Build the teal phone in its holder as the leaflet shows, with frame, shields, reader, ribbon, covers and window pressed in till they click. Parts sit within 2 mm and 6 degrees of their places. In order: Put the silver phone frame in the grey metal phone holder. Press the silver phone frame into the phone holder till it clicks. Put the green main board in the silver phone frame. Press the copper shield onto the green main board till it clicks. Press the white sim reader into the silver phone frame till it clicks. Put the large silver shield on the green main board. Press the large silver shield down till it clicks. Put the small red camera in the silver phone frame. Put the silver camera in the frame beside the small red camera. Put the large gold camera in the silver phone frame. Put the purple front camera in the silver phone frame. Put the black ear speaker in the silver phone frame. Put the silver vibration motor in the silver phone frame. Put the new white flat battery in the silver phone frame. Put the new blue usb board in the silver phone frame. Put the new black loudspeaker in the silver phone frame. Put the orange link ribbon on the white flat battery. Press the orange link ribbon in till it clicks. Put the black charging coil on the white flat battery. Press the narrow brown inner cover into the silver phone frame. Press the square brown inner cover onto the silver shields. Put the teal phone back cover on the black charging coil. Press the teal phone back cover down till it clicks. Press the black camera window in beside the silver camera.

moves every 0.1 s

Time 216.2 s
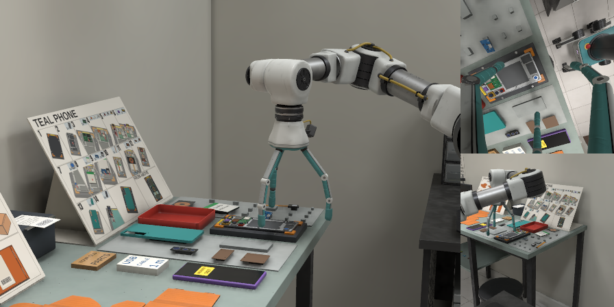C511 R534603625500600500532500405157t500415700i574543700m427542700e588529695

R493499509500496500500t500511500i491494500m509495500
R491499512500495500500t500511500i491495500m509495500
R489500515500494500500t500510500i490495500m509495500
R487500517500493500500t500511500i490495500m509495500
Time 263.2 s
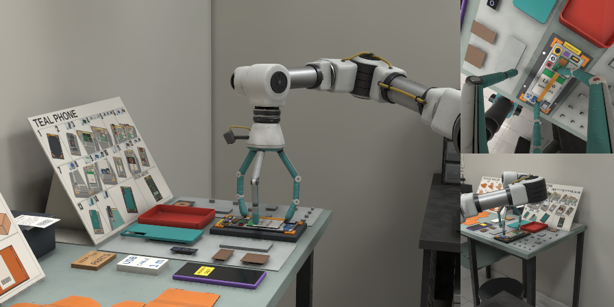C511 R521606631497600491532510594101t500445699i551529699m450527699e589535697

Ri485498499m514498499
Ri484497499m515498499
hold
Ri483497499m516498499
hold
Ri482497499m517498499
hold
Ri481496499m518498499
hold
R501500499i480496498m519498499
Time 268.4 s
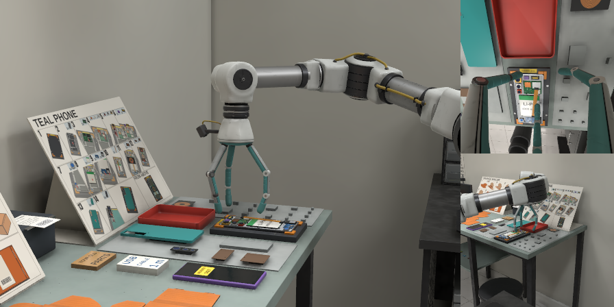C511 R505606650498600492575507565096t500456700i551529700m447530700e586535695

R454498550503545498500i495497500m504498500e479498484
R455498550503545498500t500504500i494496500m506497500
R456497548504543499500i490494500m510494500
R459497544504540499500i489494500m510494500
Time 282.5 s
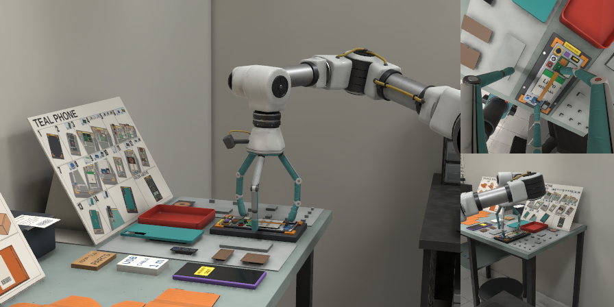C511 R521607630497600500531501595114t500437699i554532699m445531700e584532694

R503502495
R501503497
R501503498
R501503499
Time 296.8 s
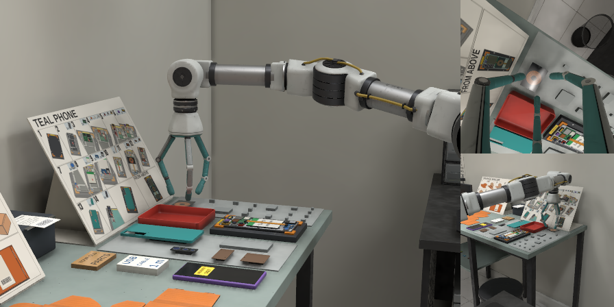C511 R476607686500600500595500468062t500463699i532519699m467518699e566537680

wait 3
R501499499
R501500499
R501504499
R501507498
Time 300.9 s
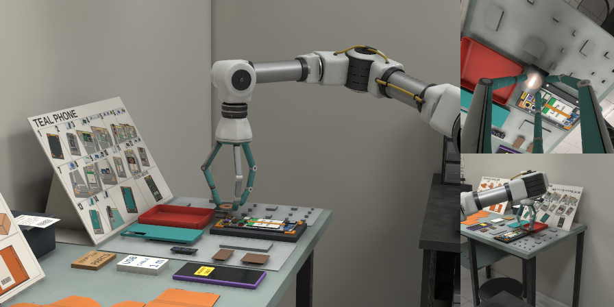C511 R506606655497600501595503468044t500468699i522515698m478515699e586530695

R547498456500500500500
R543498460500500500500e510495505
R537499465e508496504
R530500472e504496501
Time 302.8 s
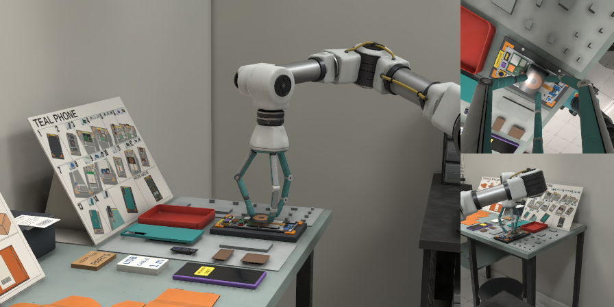C511 R523607637497600501595503468044t500468699i522515698m478515699e591528696

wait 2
R500500499
R500502499500501501500
R500504499
R501504499
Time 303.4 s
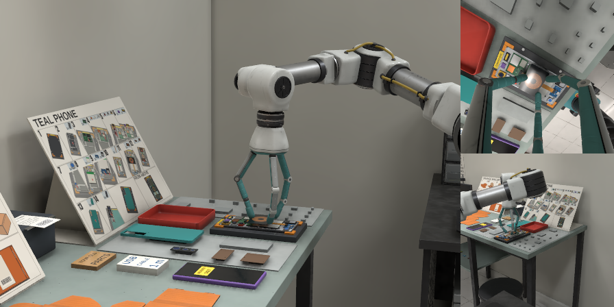C511 R523608638497600501594504467044t500468699i522515698m478515699e591528697

R501503499
R501502499
R501502499
hold
R501501500
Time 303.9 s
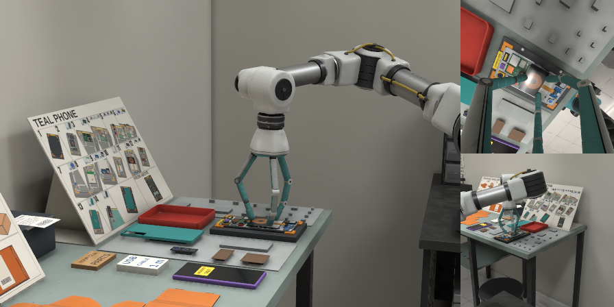C511 R523609638496600501594504467044t500468699i522515698m478515699e591529697

R500501500
R499501500
R499501498
hold
R501501497
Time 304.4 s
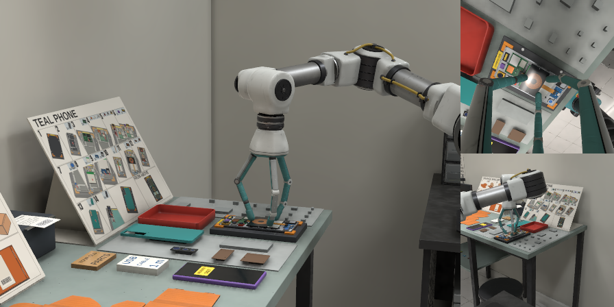C511 R523609637496600501594504467044t500469699i522516698m479516699e591529697

R502500497
R503500498
R503500500
R502500501
R501500502
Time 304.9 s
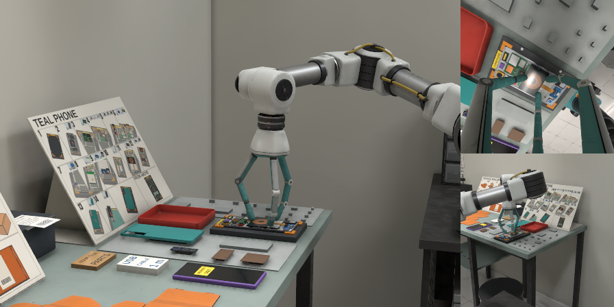C511 R523610637496600501594504467043t500468700i522515698m479515698e591529697

R499500501
R498500500
R499500499501498500500
R500500499501496500500
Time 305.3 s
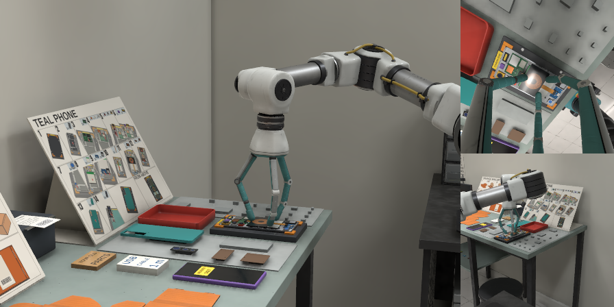C511 R523610638497600501595504468043t500469699i521516698m479516698e591529697

R501500498500500500500
R501500498500505500500
R501500498500505500500
R501500498500501500500
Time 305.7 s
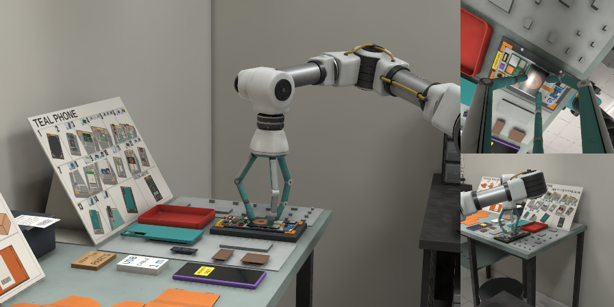C511 R523610637497600501594503466043t500469699i522515698m480516698e591529697

R501500499500498500500
hold
hold
hold
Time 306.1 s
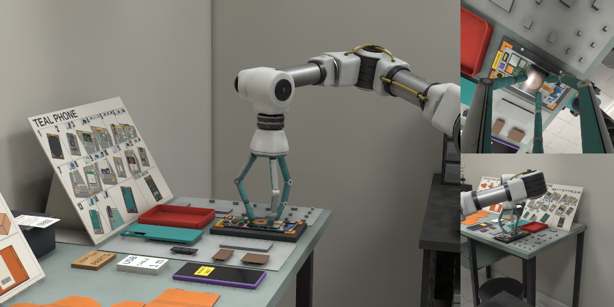C511 R523610637497600501595503467043t500469699i522515698m479515698e591530697

hold
R501499499
R501498499
R501498498501503500500
R501498498501505500500
R501498498500506500500
R501498498500505500500
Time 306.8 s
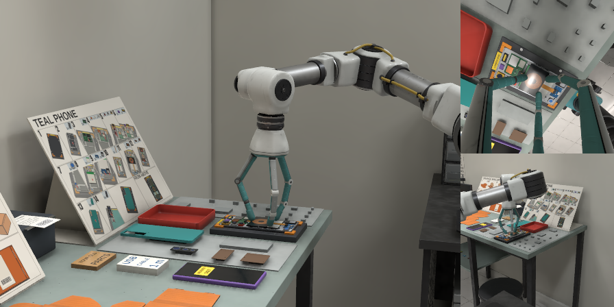C511 R523609637497600501593503464043t500468700i522515698m480516698e590529697

hold
hold
R500499499t500505499i496497499m504494499
R500501499t500497501i505502502m494500501
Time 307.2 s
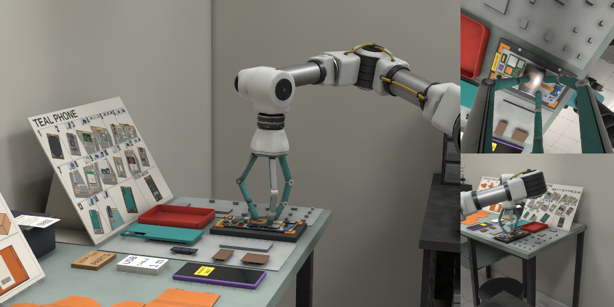C511 R523609637497600501592503461034t500475698i519511697m481514698e590529697

R500501500i505503502m493499502
Rm492499502
Rt500497501m494498501
R500499499m494498501
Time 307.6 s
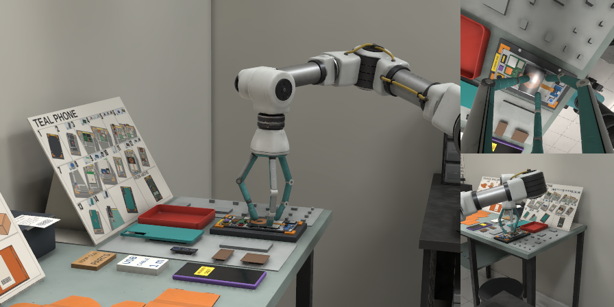C511 R523609637497600501592503461040t500474699i523514699m478515699e590529697

Rt500497501
hold
Rt500498501m496497501
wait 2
R501500498501500502500m497496500
R502500498502500506500t500498500i501501500m496497500
R502499498502500506500t500492500i506503500m491499500
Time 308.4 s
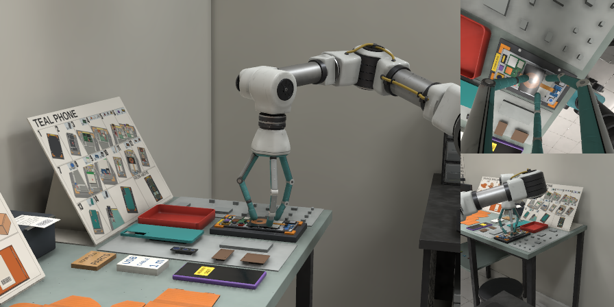C511 R524609637495600502592505462043t500471700i523514699m476514700e591529697

Rm490500500
Rt500497500i504502500m490501500
Rm493500500
R500498499m496500500
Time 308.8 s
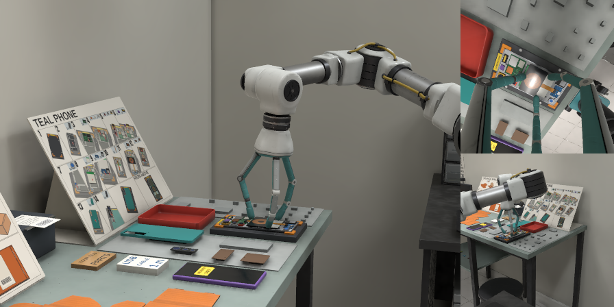C511 R523609637492600503592509462057t500466700i529517699m466516700e592529697

R501497499m501500500
R501495499m505501500
R501494499t500498500i502501500m503502500
R500492500499500498500t500495500i505503500m499504500
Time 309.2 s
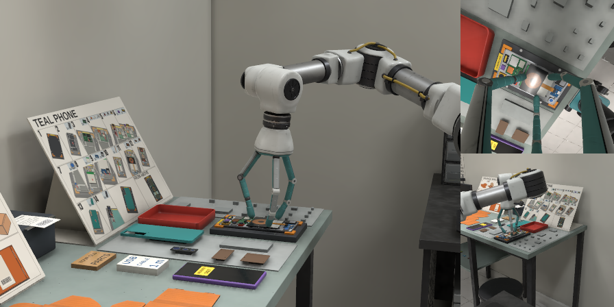C511 R523608637491600503592509462056t500466700i529517699m468516700e592528697

R499490502499499495500m497503500
R497489505497497490500
R496488507495496484500
R495489509494495481500
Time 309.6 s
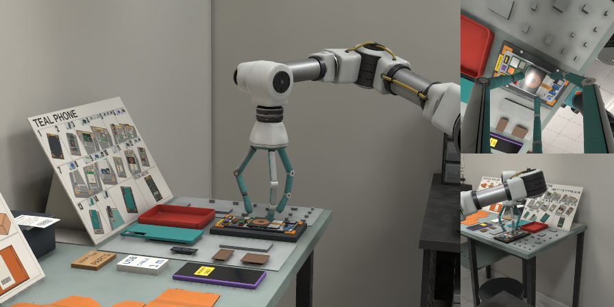C511 R523605638498600501593502463065t500461700i533519699m466520700e590529696

R494490509494495481500
R496494507495496486500
R498498504497498491500
hold
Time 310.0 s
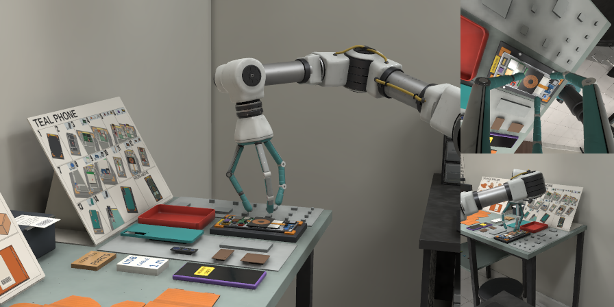C511 R523603641518598493593481468065t500461700i533520699m466520700e585531694

R501501500
R501501499
hold
hold
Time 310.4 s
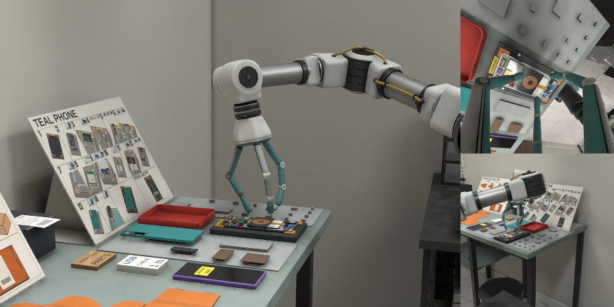C511 R523604642520598493593479469065t500461700i533520699m466520700e585531694

hold
R500499494
R499500488
R498501481
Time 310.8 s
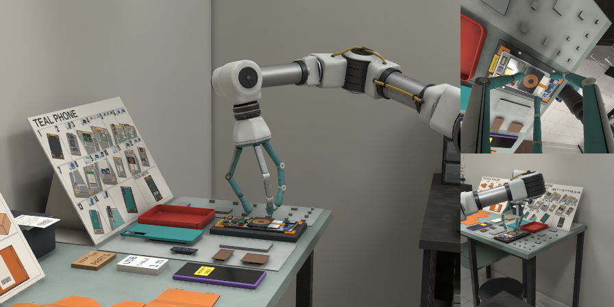C511 R523604640520598493593479469065t500461700i533520699m466520700e584531693

R497502477
R497503477e487498489
R497504480
R499504486
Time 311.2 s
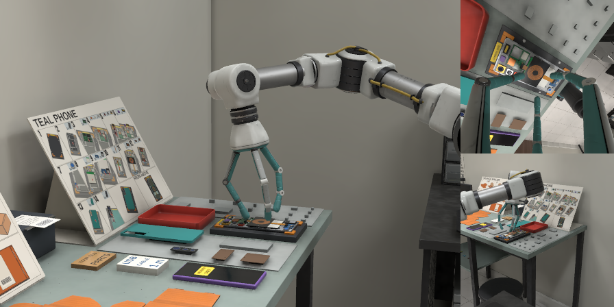C511 R521605634520598493593479469065t500461700i533520699m466520700e580530690

R500505492
R500504497
R500503499
hold
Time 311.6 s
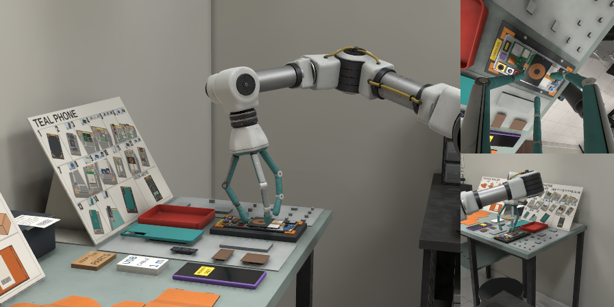C511 R521607632520598493593479469065t500461700i533520699m466520700e579531689

R501500499
hold
R502500498
R503499498
R504499498
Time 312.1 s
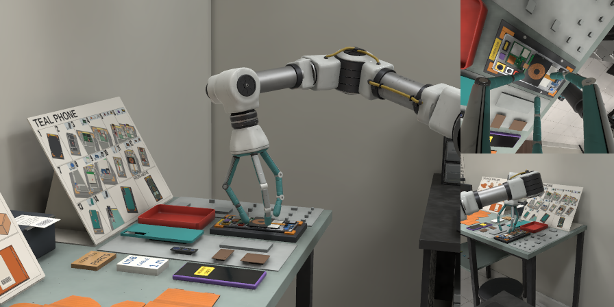C511 R521607632520598493593479469065t500461700i533520699m466520700e579531690

R504499498
hold
R502499498
hold
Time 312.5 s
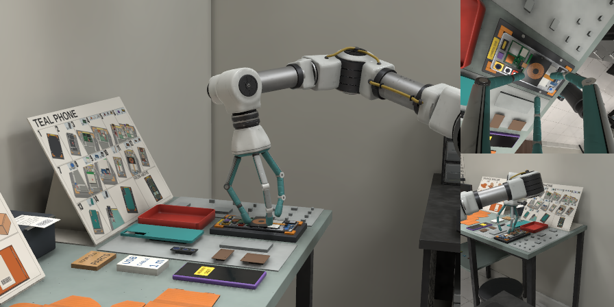C511 R522607632519598493593479469065t500461700i533520699m466520700e579531690

hold
R500498499
R499497499
R499494499
R500492499
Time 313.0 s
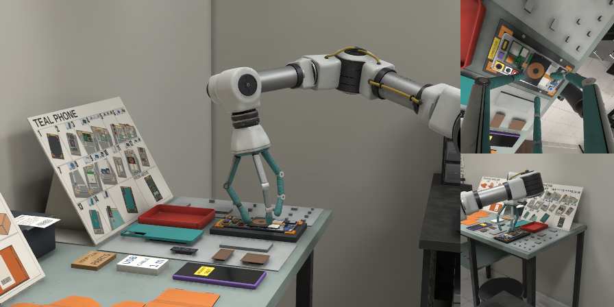C511 R522607632520598493593479469065t500461700i533520699m466520700e579531690

R501489499
R501490499
R501491499501500500500
R501494499
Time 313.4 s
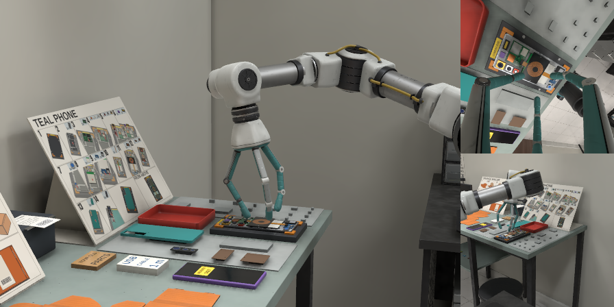C511 R522604632519598493593479469065t500461700i533520699m466520700e579530690

hold
hold
hold
R498499493500500501500t500503500i498499500m502499500
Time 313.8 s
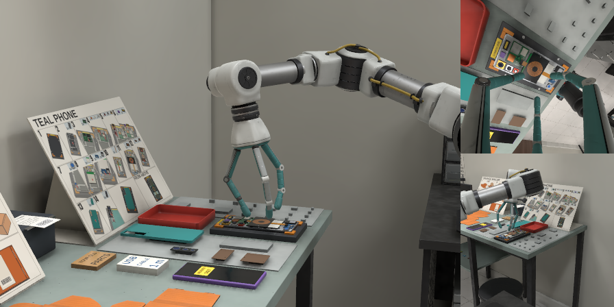C511 R522603632520598494593479468065t500461700i533519699m466520700e579529689

R495500486500500502500t500509500i493496500m507496500
R490500474501500503500t500512500i490494500m510494500
R486501464502500505500t500502499i498499500m503499499
R482501453502500506500t500507498i492495498m508495498
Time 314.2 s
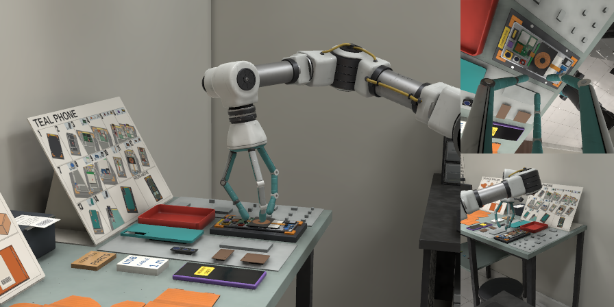C511 R517604624516599495593483468048t500470699i527516699m473516699e575529686

R479502446502500508500t500503500i497498500m503498500
R477502441502500508500t500504500i496498500m504498500e470492461
R476502440502500509500t500505499i494497499m506497499
R477502442502500508500t500499500i500500501m500500501
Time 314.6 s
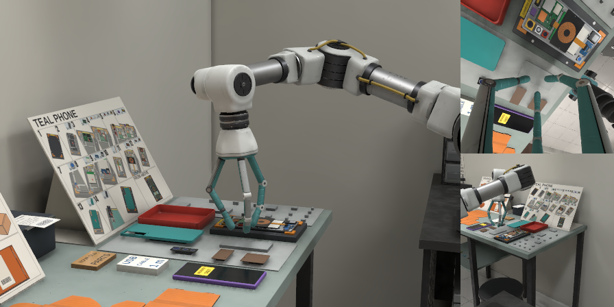C511 R508605606508600498594492468034t500477698i520512698m480512698e565526674

R479502447502500508500
R484503457501500507500t500497501
R488503467501500505500
R493503479
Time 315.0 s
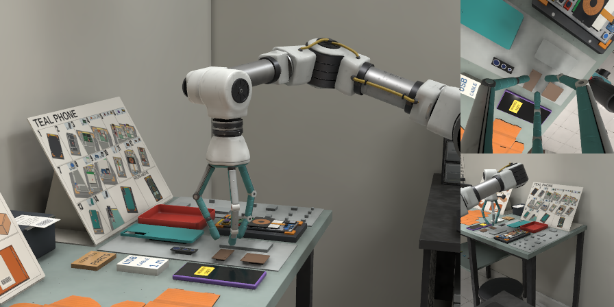C511 R502606594502600500595498468039t500474699i522513700m478513700e558525663

R496503489500500502500
R499503495
hold
hold
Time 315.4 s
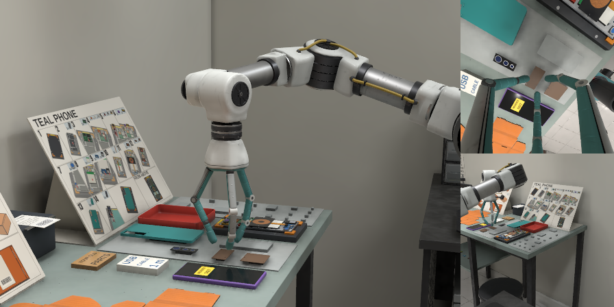C511 R501607592500600500595500468039t500474699i522513700m478513700e556525661

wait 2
R501500499
R501501499
R501504499
R501507499
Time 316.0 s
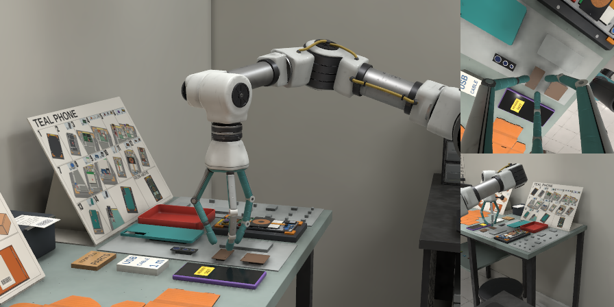C511 R501608592500600500595500468039t500474699i522513700m478513700e556526661

R501510499
R500511499
R500509499
R501507499
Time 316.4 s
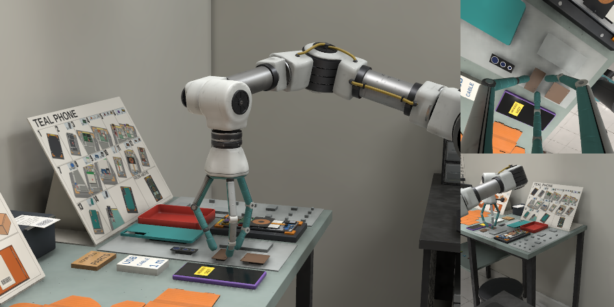C511 R501611592500600500595500468039t500474699i522513700m478513700e556527661

R501504499
hold
hold
Rt500502501i497498500m503498500
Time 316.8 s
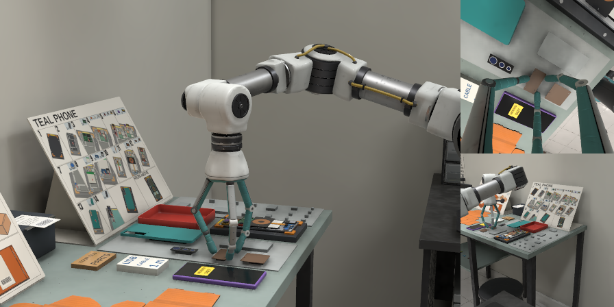C511 R501613592500600500595500468039t500474699i522513700m478513700e556528661

Rt500504501i495497500m505497500
Rt500505500
Rt500501500i495497500m505497500
Rt500505498i495497498m505497498
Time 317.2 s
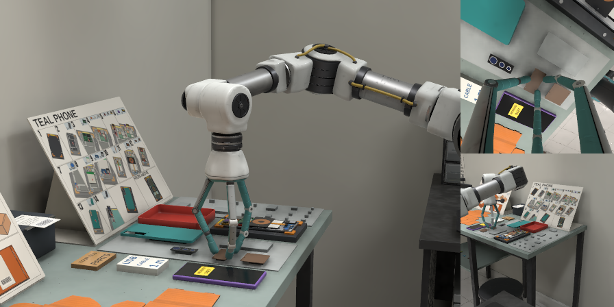C511 R501612592500600500595500468030t500476700i517510700m482511700e556528661

Rt500509498i491495497m509494497
Rt500509498i492495497
hold
hold
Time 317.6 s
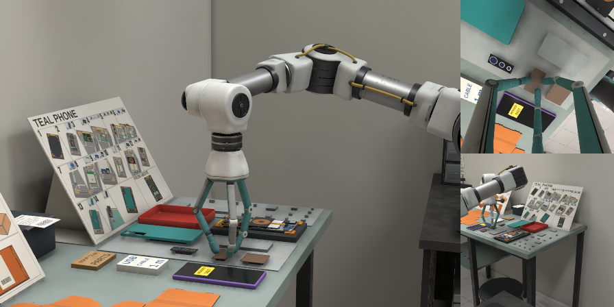C511 R501612592500600500595500468023t500479699i513509699m486510699e556528661

R501496499
R501492499
R502486500
R504483503
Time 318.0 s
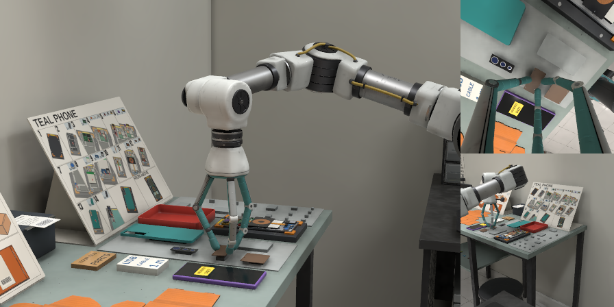C511 R501610592500600500595500468023t500479699i512509698m486510699e556527661

R510484510500500501500
R517488520
R526492531501500501500
R533496540501500501500e531494543
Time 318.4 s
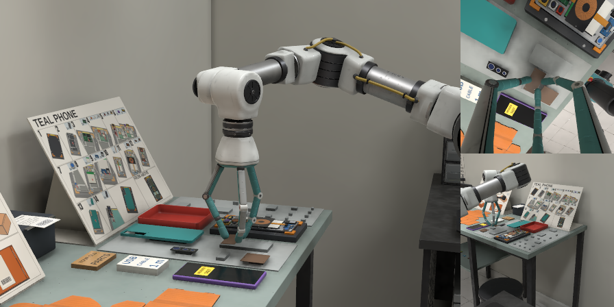C511 R507606599499600500595501468023t500479699i512509698m486510699e561525668

R539498547501500502500
R543498552
R545498554501500502500
R544498554
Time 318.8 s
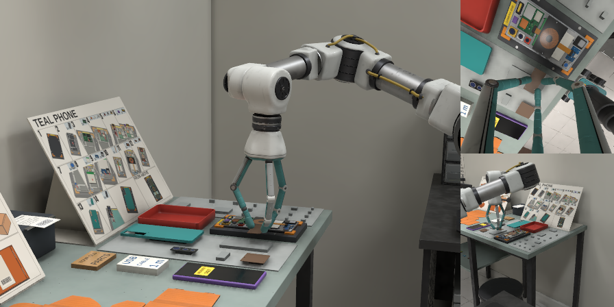C511 R521606615496600501595504468023t500479699i512509698m486510699e575523683

R542498550501500501500
R538499545501500501500
R532500536501500501500e542507531
R524501528e533505522
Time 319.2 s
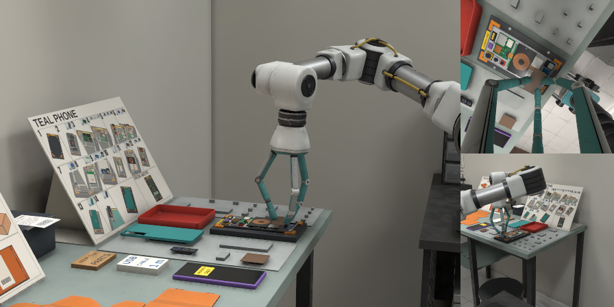C511 R532606628494600501595506468023t500479699i512509698m486510699e592526696

R515501517
R507502508
R503502502
R501502499
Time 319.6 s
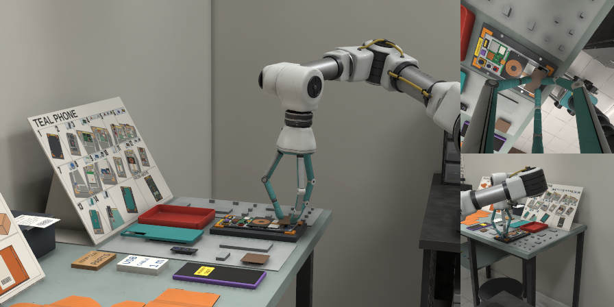C511 R536607633494600502595506468023t500479699i512509698m486510699e597526699

R501501499501500500500
hold
R501499499
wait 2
R501499499499500501500
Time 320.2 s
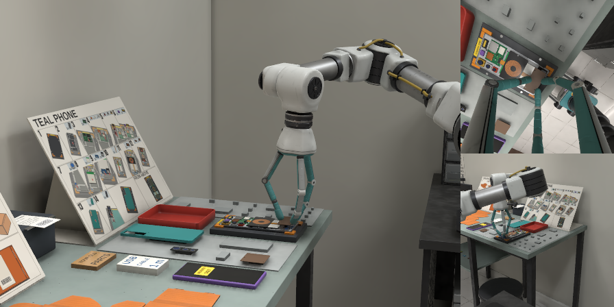C511 R536608633494600503595506468023t500479699i512509698m486510699e597526699

R501500499
R502501499
R502503499499500501500
R501503499
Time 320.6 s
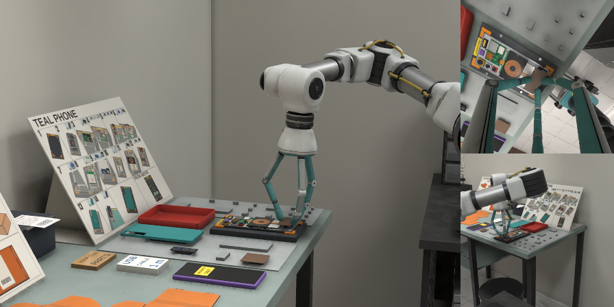C511 R536608633493600501594507468023t500479699i512509698m486510699e598527700

R501503499
R500502499
R500503498
R501504499
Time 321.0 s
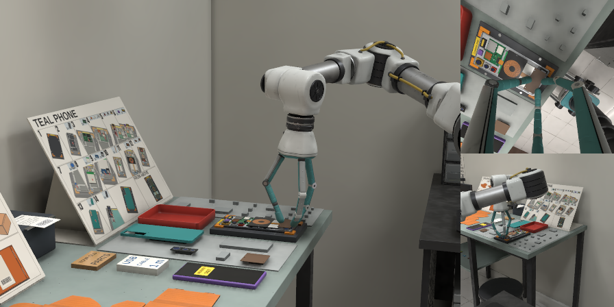C511 R536609633493600501594507468023t500479699i512510698m486510699e598528700

R501505499
R501507499
R500509499
R500510499
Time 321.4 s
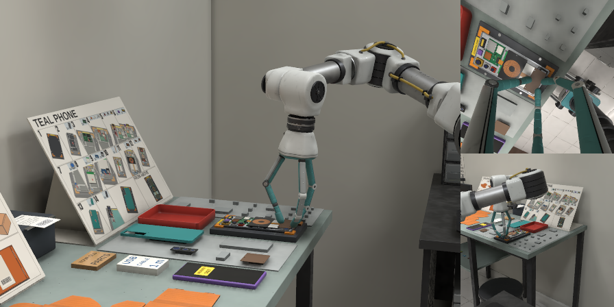C511 R536610633492600501594508468022t500479699i512509698m487510698e598528700

R500510499500500499500
hold
hold
R500506499
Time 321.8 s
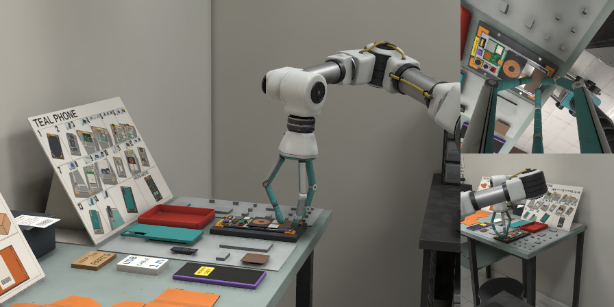C511 R536610633492600501594508468022t500480699i512510697m487510698e598528700

R500503499
R500500499
R501499499
R501499499t500504499i500497500m501497499
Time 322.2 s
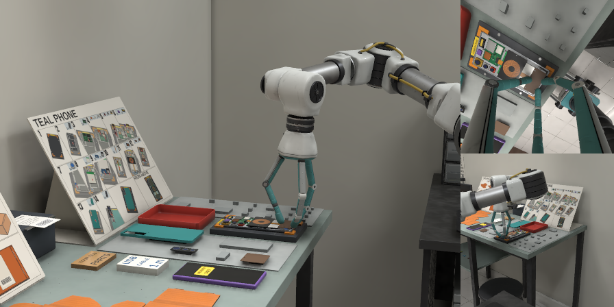C511 R536610633493600501594507468022t500479699i512510698m487510698e598528700

Rt500500499i505500501m496500501
Rt500497500i508502501m493502501
Ri509503502m492502502
Rt500497501i508503502m493502501
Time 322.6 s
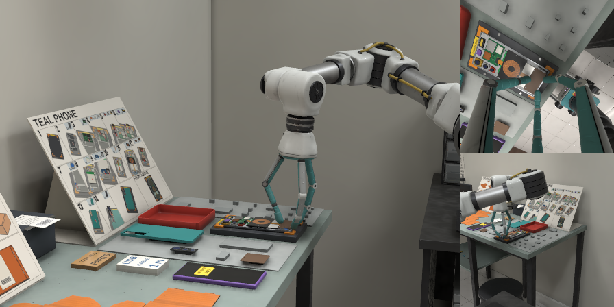C511 R537610633493600501594507468031t500478699i518511699m481511699e598528700

Ri504501501
R500496499m499500500
R500493498t500496500i505502500m498501500
R499490494500502500500t500491500i508505500m494504500
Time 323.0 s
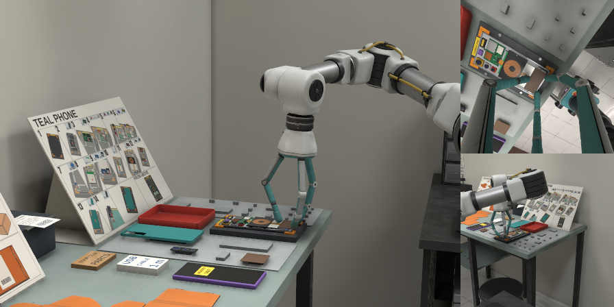C511 R536609633493600501594507468037t500475700i522512700m478512700e598528700

R496489488500505500500t500491500i508505500m492505500
R491492476499511499500i505503500m494504500
R485494463499517498500e467489476
R479497450499524498500e455485464
